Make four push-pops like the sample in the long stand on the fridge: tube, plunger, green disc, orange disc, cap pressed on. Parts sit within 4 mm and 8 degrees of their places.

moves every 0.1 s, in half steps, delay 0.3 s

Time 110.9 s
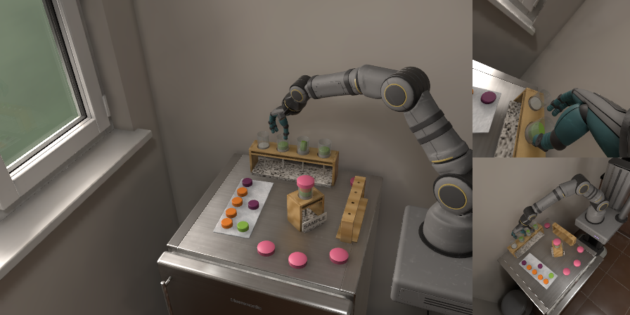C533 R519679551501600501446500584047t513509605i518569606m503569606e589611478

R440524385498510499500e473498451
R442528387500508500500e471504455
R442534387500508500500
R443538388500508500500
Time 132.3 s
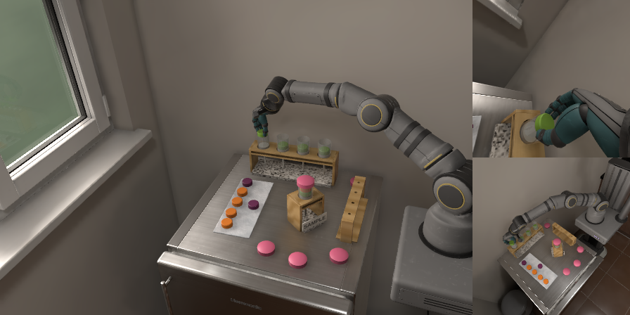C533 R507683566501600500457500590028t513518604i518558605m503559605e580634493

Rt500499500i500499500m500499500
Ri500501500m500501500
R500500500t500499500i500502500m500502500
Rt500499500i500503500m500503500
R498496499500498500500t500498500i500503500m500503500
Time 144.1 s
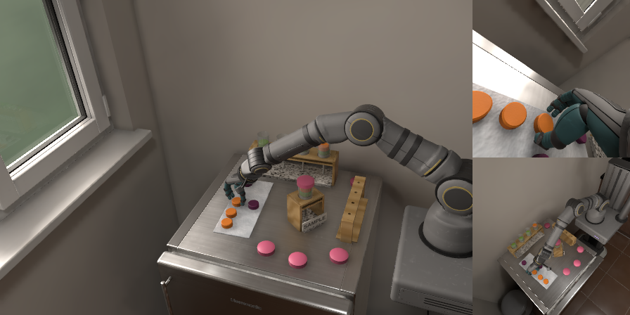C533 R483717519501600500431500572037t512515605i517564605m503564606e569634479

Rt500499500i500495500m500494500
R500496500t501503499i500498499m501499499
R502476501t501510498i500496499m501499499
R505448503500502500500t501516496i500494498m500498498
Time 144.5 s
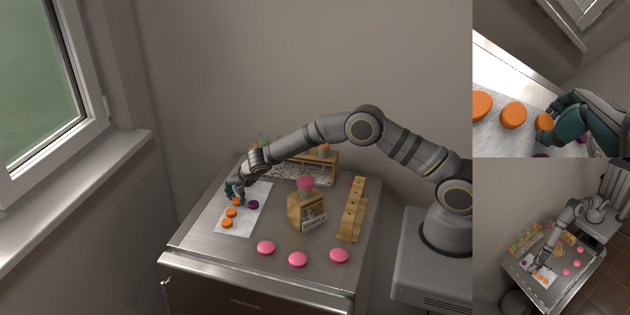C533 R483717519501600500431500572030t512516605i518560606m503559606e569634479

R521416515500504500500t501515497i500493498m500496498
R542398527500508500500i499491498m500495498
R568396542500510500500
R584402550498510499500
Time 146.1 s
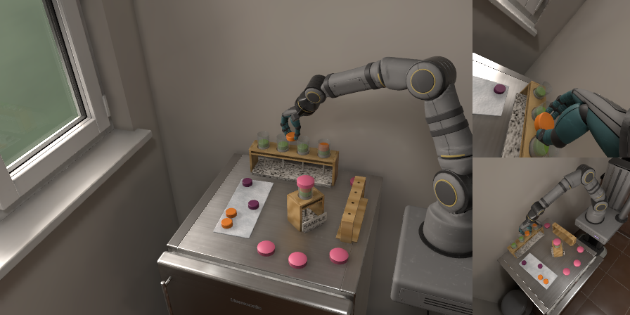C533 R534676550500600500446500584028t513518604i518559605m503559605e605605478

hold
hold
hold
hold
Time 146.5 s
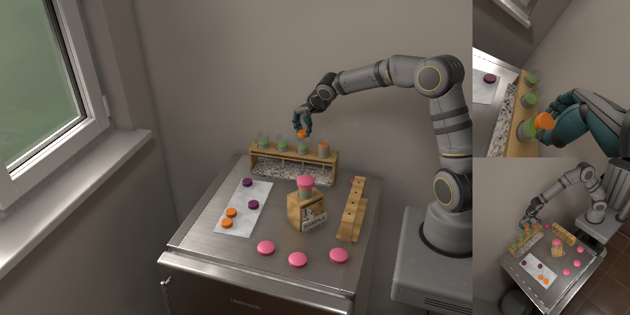C533 R540678553501600500447501585028t513518604i518559605m503559605e607605479

R499500502
hold
hold
R499508502
R497518501502500501500
R497524501
R500524500
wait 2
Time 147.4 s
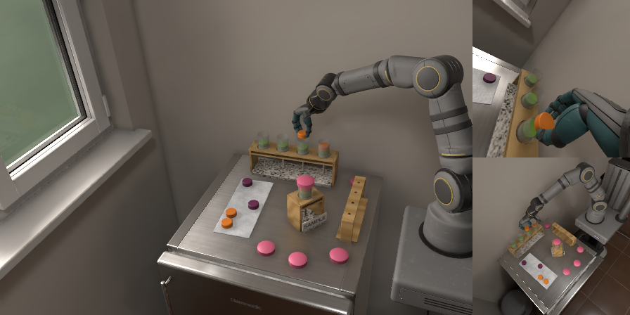C533 R540680553500600500447500585028t513518604i518559605m503559605e607605480

hold
hold
R498502499t500507499i500496499m500498500
Rt500499500i500499500m500499500
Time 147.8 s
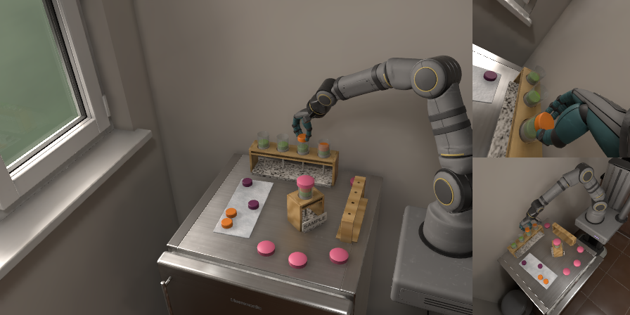C533 R540683553500600500447500585028t513518604i518559605m503559605e606606480

Ri500501500m500501500
R499500502t500499500i500502500m500502500
Rt500499500i500503500m500503500
R497498501t500498500i500503500m500503500
R491486492t500494500i500506500m500507500
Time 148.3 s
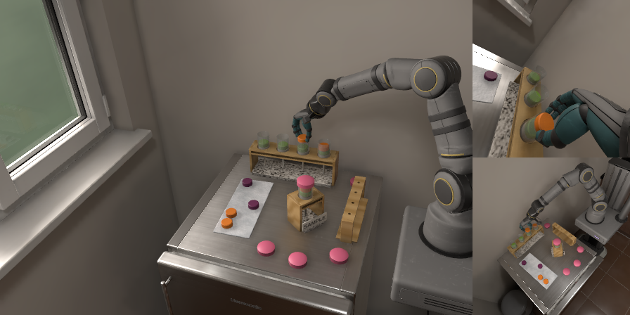C533 R540683553500600500447500585032t512516604i518561605m503561605e606606480

R476476481500496500500i500506500
R449476461500492500500
R422488443500490500500
R404504427500488500500
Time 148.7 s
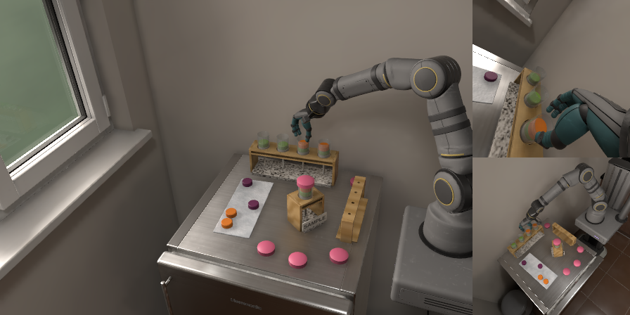C533 R538681552500600501447500585042t512512604i518567605m503567605e606605480

R400514422500488500500
R400522422500486500500
R400526422500486500500
R399532424500486500500
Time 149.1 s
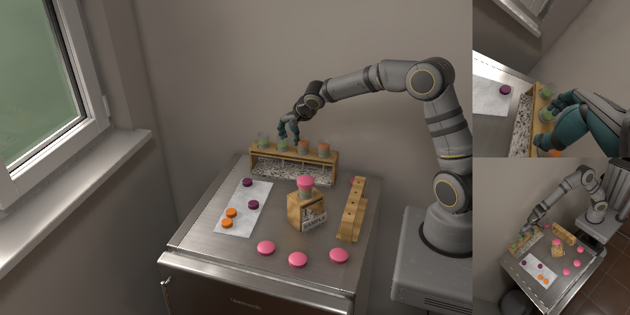C533 R524681541500600501441500581045t512510604i518568605m503568605e600606478

R400536425500486500500
R402540426500486500500e441536502
R404544427499486502500e439542501
R406550428499488502500e438548498
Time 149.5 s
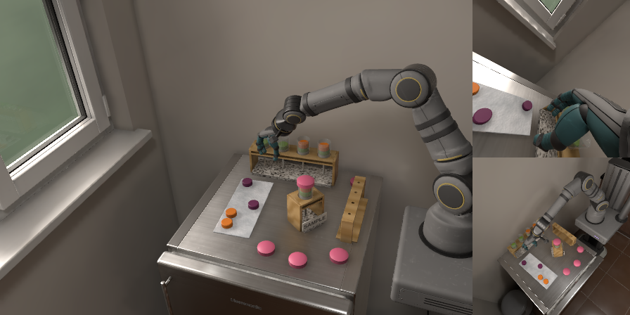C533 R506686528501600500435500576045t512510604i518569605m503569605e591610477

R407556429499488502500
R414564433502488501500
R423570441502486501500
R443570455502488501500
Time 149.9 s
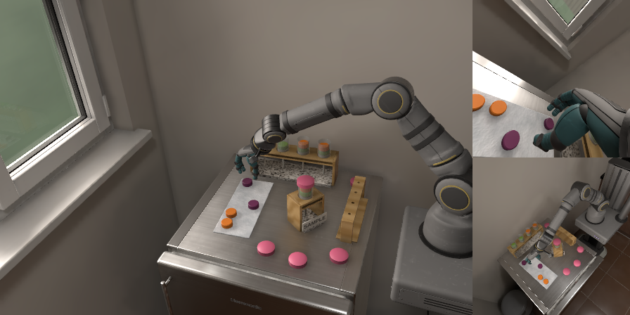C533 R490694515501600500429501571046t512510604i518569605m503569605e580618477

R462564470499490502500
R482542487
R493522496
R500504500
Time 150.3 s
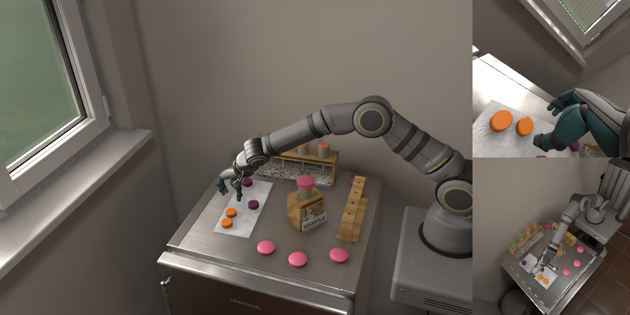C533 R478706506501600501424500566046t512510604i518569605m503569605e570628475

hold
hold
hold
hold
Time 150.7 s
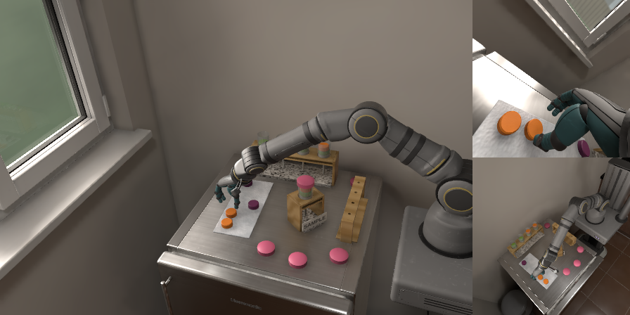C533 R478709506500600500424500565046t512510604i518569605m503569605e569630475

hold
R502498501
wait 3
R502522501
R502542501
R500550500
R500536500
R500520500
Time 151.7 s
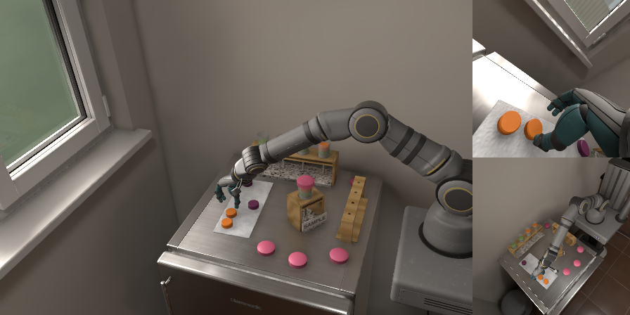C533 R478710506500600500424500565046t512510604i518569605m503569605e568631475

hold
hold
hold
Rt500504500i499497500m500497500
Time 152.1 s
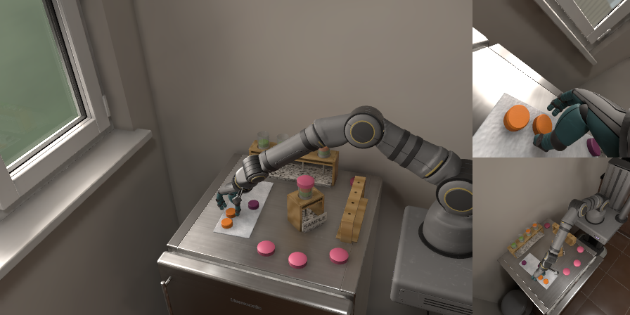C533 R478716506500600500424500565046t512510604i518569605m503569605e567633475

R503502499t500506500i499495500m500495500
Ri500495500m500495500
Rt500505500i500495500m500495500
Rt500504500i500495500m500495500
Rt500504500i500495500m500495500
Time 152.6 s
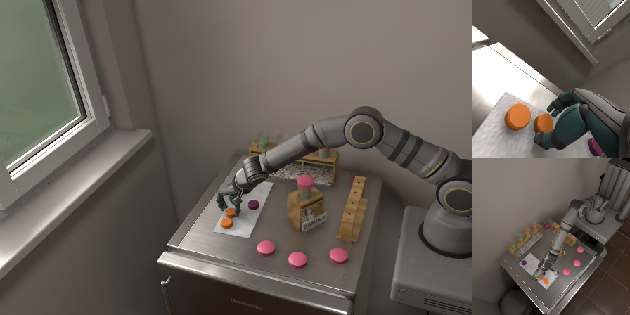C533 R478717506500600500424500565037t512515604i518564605m503564605e567633475

Rt500499500i500495500m500495500
R500496500t500502500i500499500m500499500
R500478500t501508499i500496499m500499499
R502454504t501515497i500494498m500498499
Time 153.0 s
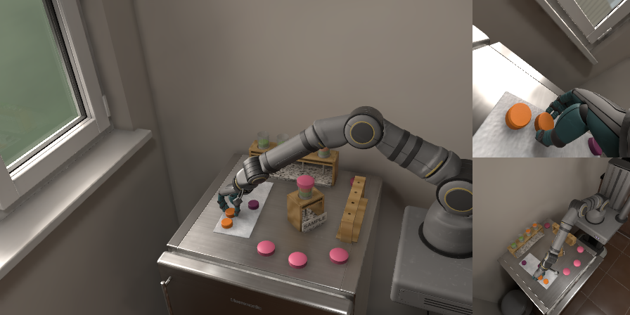C533 R478717506500600500424500565031t512517605i518560606m503560606e567633475

R513424517500504500500t501515497i500492498m500497499
R526406534500508500500t501514497i499491498m501495499
R543402553500512500500m501494498
R555408568500512500500
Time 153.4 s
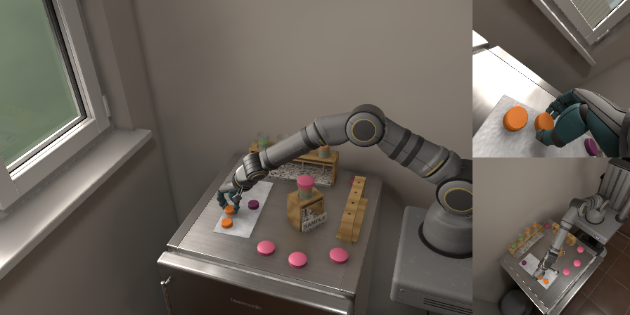C533 R478711506500600500424500565029t512519604i518560605m503560605e569630475

R568420577500512500500i500491498e559452526
R571428584500510500500
R575436589500512500500
R574442590499512497500
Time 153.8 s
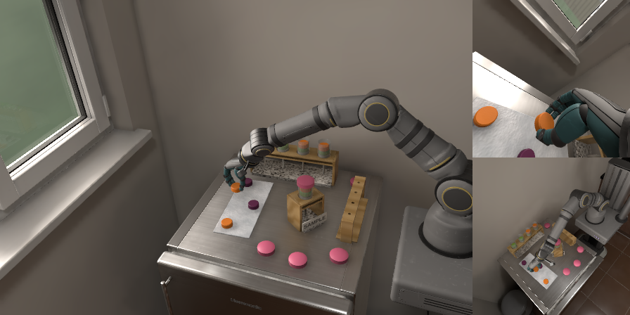C533 R487695516500600500429499570028t512518604i518560605m504559605e578620477

R576448591499512497500
R578450592500512500500
R581456594500512500500
R581460594500512500500
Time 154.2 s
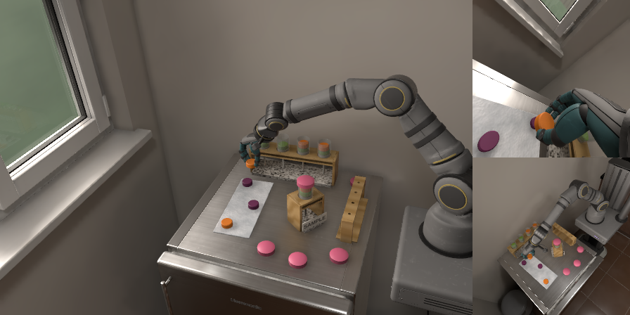C533 R500684531500600500434500575028t512518604i518559605m504559605e587615481

R580468596500512500500
R576478591500510500500
R565496578501510498500
R550510560501508498500
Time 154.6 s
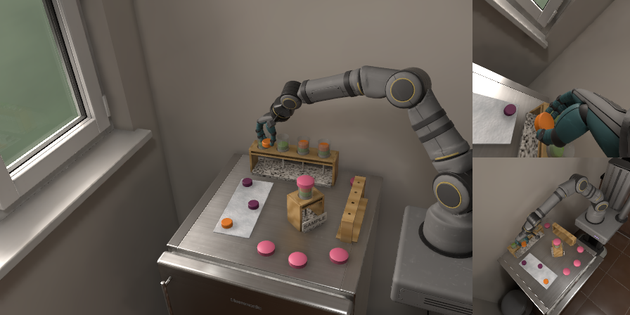C533 R514677547500600500439500579028t512518604i518559605m504559605e595613485

R528514535
hold
hold
R500500500
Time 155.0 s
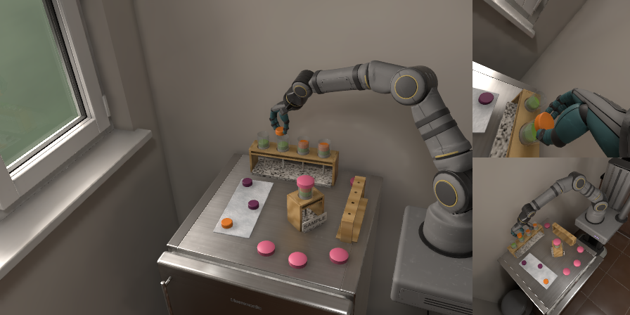C533 R524678559500600500443500582028t512518604i518559605m504559605e598614488

hold
Rt502514497m500495499
hold
R498500499
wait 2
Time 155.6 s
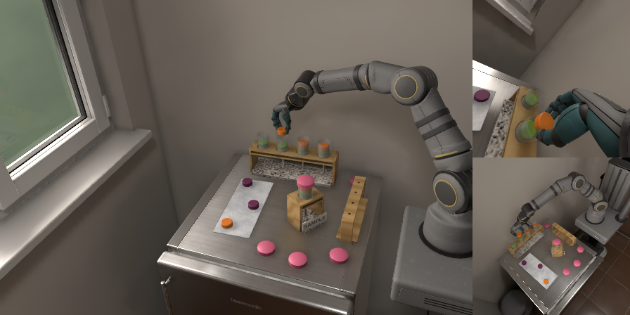C533 R524678559500600501443500582028t513518604i518559605m504559605e598614488

hold
R498508499
R498518499
R499524497e504506509
R500524500e504506509
R502514501e503504506
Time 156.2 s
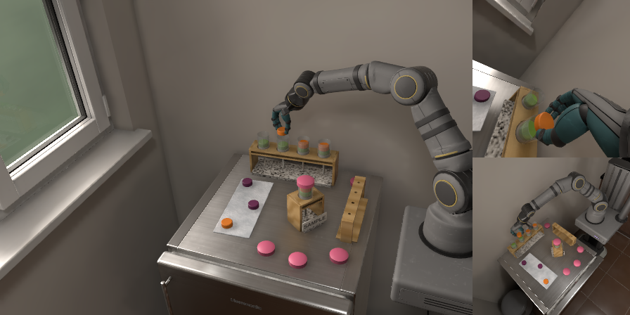C533 R524679559500600501443500582028t513518604i518560605m504559605e598614488

hold
hold
hold
R500500500t501511498i499493499m500496499
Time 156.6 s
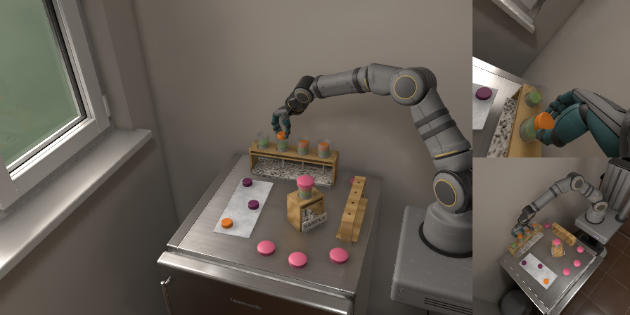C533 R524683559500600501443500582028t513518604i518560605m504559605e598615490

R500502500t500504500i500498500m500499500
Rt500499500i500501500m500501500
Rt500499500i500501500m500501500
Rt500498500i500502500m500502500
R498498499t500498500i500502500m500503500
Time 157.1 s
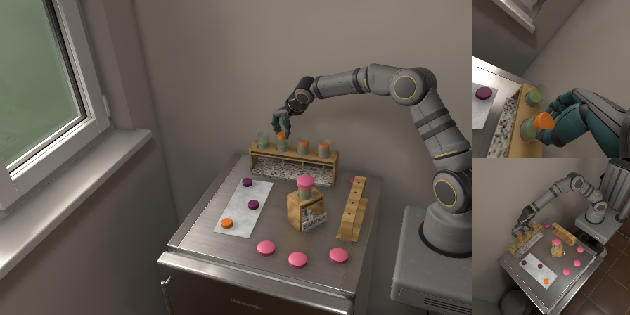C533 R524683559500600501443500582030t513518605i518560605m503560606e598615490

R491486488500498500500t500495500i500506500m500507500
R479474473500496500500t500494500i500506500m500508500
R458474445500492500500m500505500
R439484418500488500500
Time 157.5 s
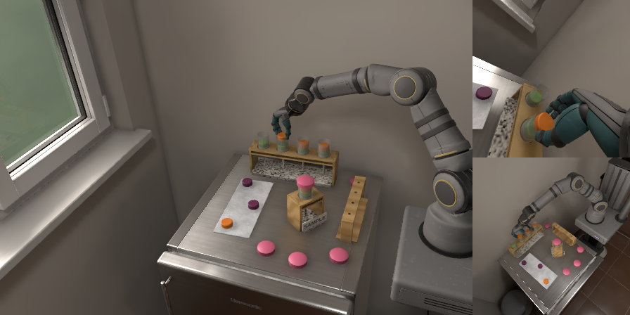C533 R524683559500600501443500582035t513515605i518563605m503563606e598615489

R426500398500486500500
R420508392499486502500
R420518392497488501500
R420522395498488499500
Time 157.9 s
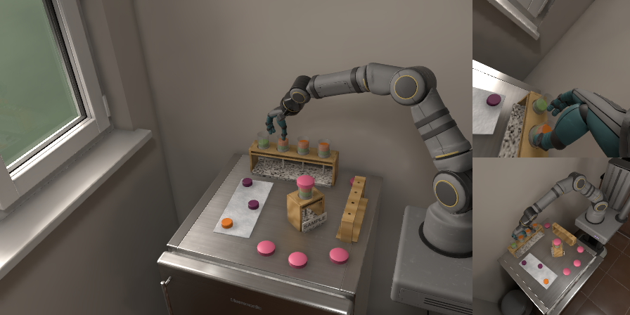C533 R516679549500600501439500579045t513510605i518568605m503569606e595613485

R421528393500486500500
R423532394500486500500
R425538395500486500500e454520480
R424542397500488500500
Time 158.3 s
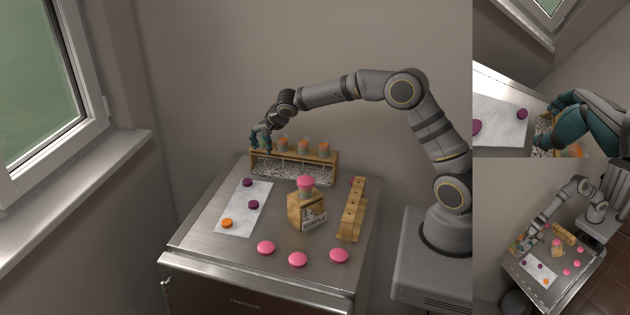C533 R502682531500600500433500574046t513510605i518568605m503569606e588613480

R426550401500488500500
R428556402499486502500
R433566409499486502500
R439574418499486502500
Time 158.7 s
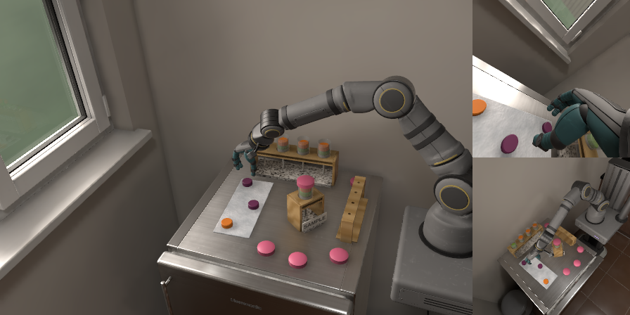C533 R489689513501600500428500569046t513510605i518568605m503569606e580617476

R455578439500490500500
R471570462500492500500
R487546483
R496522495
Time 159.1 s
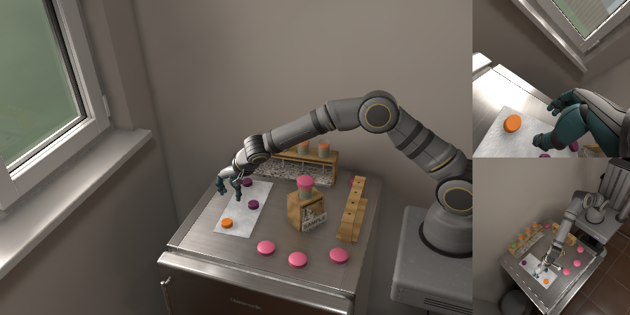C533 R477700497500600500422500563046t513510605i518568605m503569606e570625471

hold
hold
hold
hold
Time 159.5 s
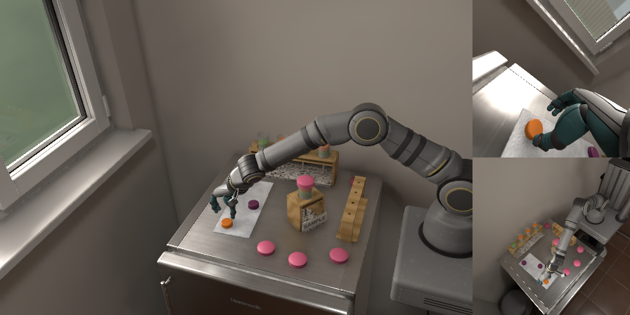C533 R474708494500600500421500561046t513510605i518568605m503569606e567628471

hold
hold
R501498503
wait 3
R502522501500498500500
R502544501
R502550501
R500538500
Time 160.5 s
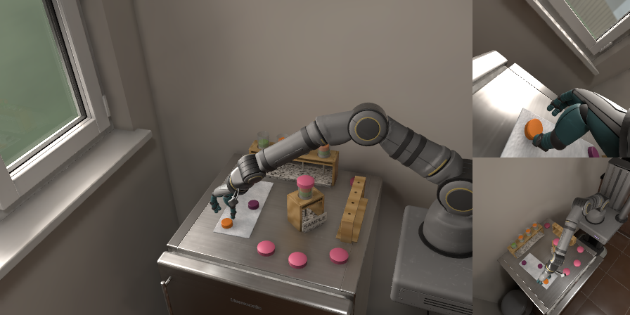C533 R475708494500600500421500561046t513510605i518568605m503569606e567628471

R500518500
hold
hold
hold
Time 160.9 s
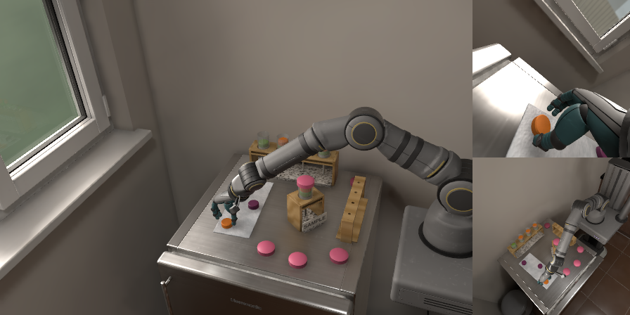C533 R475716494500600500420500560046t513510605i518568605m503569606e565632470

R502502501t500507500i500495500m500494500
R502504501
Ri500495500m500494500
Rt500505500i500494500m500494500
Rt500505500i500494500m500494500
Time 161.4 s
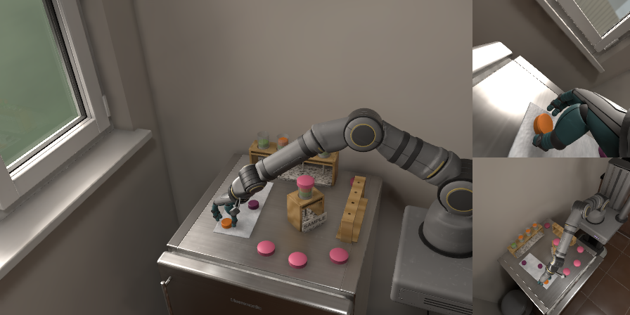C533 R475716494500600500420500560040t513513605i518566606m503566606e565632470

Rt500505500i500494500m500494500
Rt500504499i499498499m500499499
R500496500t501510498i499495499m500498499
R500476500t501515496i499492498m500496498
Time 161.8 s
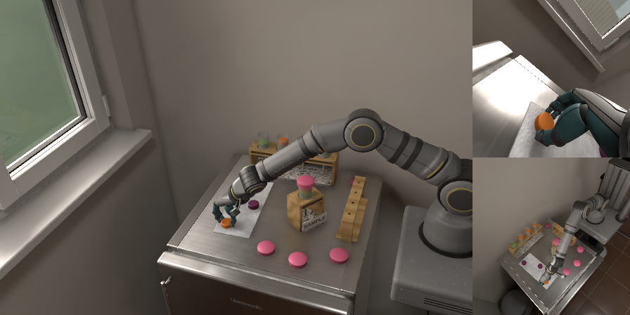C533 R475717494500600500420500560030t513517605i518560606m503560606e565632470

R501450505499502502500
R513420526499506502500t501515497i500490498m501493498e530462516
R523402551500510500500t500510498i500492498m501495498e540456523
R534400576500512500500e546458532
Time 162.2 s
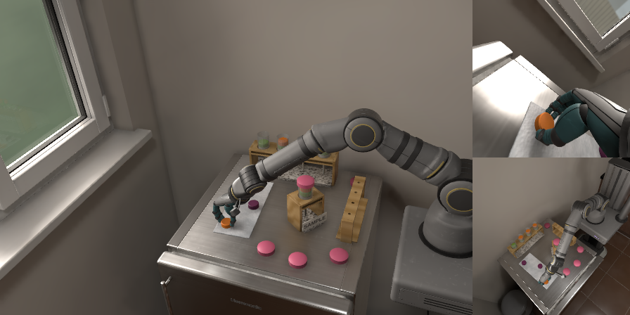C533 R475715494500600500420500560029t513519605i518560606m503560606e566630470

R543410593500512500500m500495499
R547424605500514500500i499494499
R550432611500514500500
R552438617500514500500
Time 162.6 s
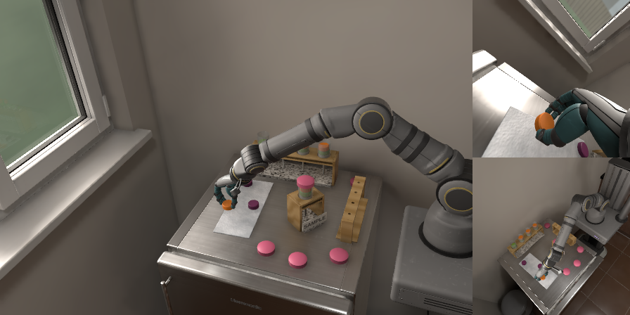C533 R479699502500600500424500565029t513518605i518559605m504559605e574623475

R554442618500514500500
R554448620500514500500
R554454620501514498500
R553458622501514498500
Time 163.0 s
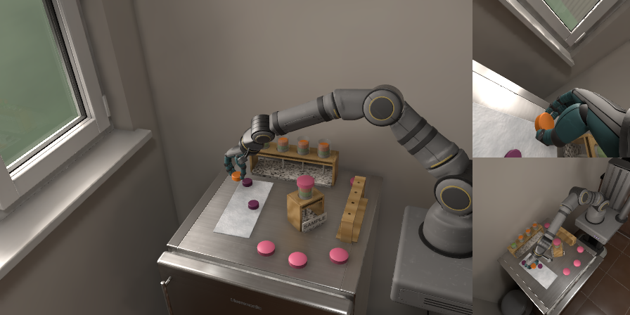C533 R487688521499600500429500571029t512518605i518559606m503559606e580620481

R555464623501514498500
R555470623500514500500
R554480620500514500500
R546496604500512500500t501513497i500492498
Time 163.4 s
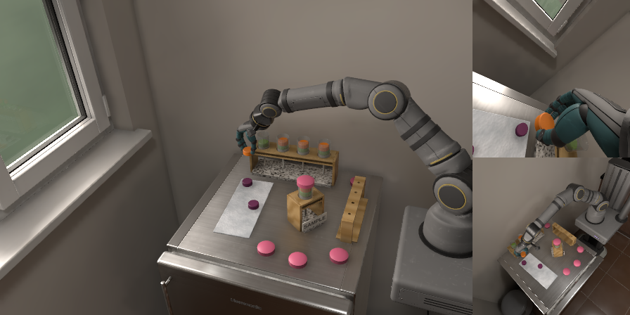C533 R497680542500600500435500576029t512518605i518559606m503559606e584622487

R535510579500510500500
R521514547t501514497i500491498m500494498
Rt501511498i499493498m500495498
hold
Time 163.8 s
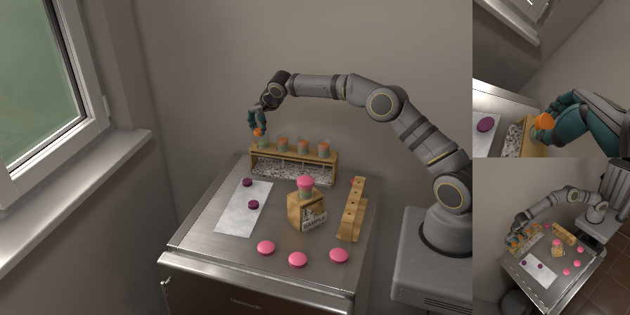C533 R506677562500600500441500581028t512518604i518559605m503559606e584630494

hold
hold
hold
hold
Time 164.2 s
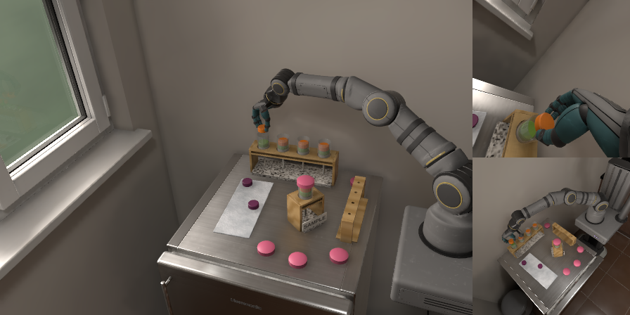C533 R508678566500600500443500582028t513518605i518559605m503559605e584632495

R498500499
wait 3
R498508499
R498516499
R498524499
R500522500
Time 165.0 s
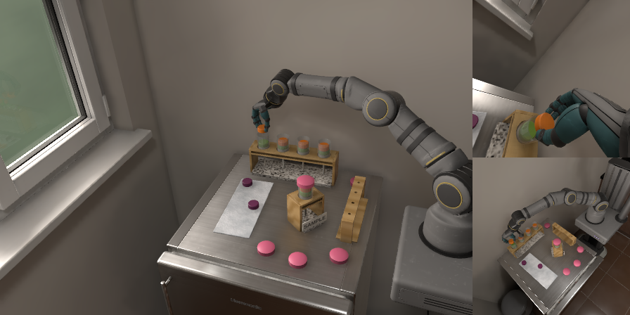C533 R507679566500600500443500582029t513518605i518559605m503559605e584632495

R500514500
hold
hold
hold
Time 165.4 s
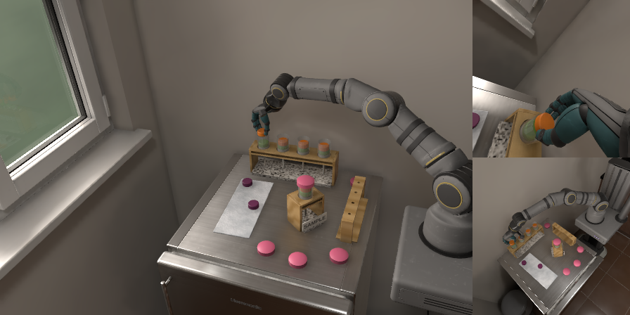C533 R507682566500600500443500582029t513518605i518559605m503559605e584632495

R500500500t500509498i500495499m501497499
R500502500t500503500i500498500m500499500
Rt500499500i500501500m500501500
Rt500499500i500501500m500501500
Rt500499500i500502500m500502500
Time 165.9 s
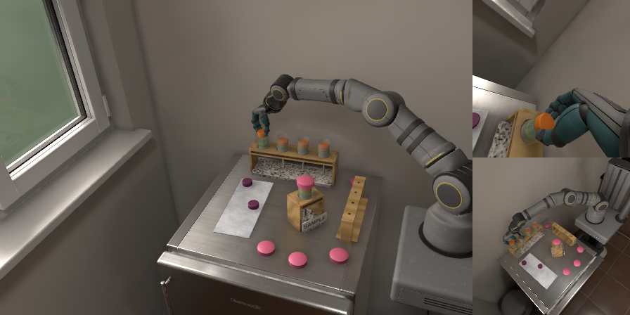C533 R507683566500600500443500582029t513517605i518559605m503559605e584632495

R503496499t500498500i500503500m500503500
R508480498t500495500i500506500m500507500e511490502
R517460494t500490500i500511500m500512500e522474499
R544442484500502500500t500488500i500513500m500513500
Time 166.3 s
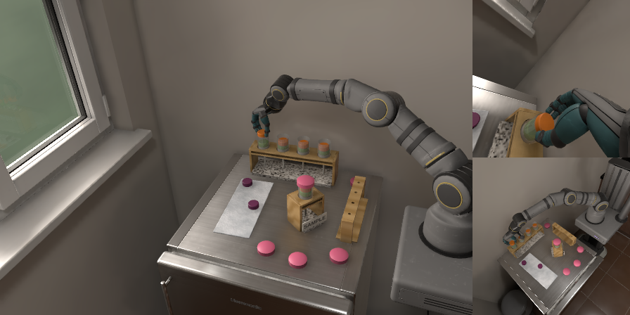C533 R507683565500600500443500582033t512515605i518562605m503561605e584632495

R572436473
R599442463500504500500
R612454457500504500500
R618468454
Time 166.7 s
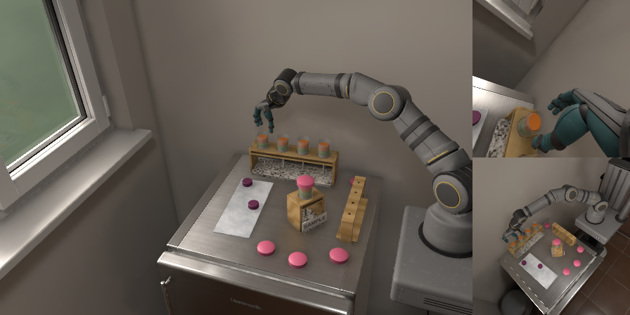C533 R513675563500600500443500582058t512504605i518575605m503575605e591623493

R621480453498504499500
R622492451
R620502450498504499500
R619514452498504499500
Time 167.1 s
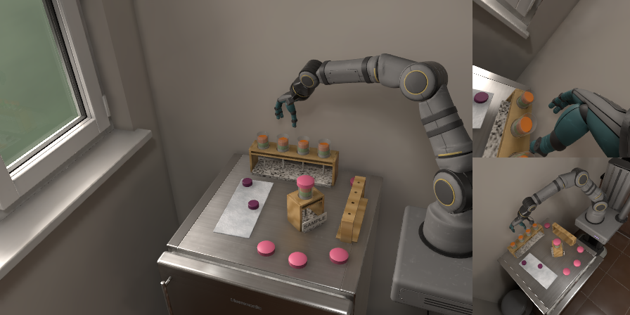C533 R533668556499600501445499584061t512502605i518576605m503576605e606607482

R616524453498504499500
R614538453498504499500
R610552456498504499500
R602566458498504499500
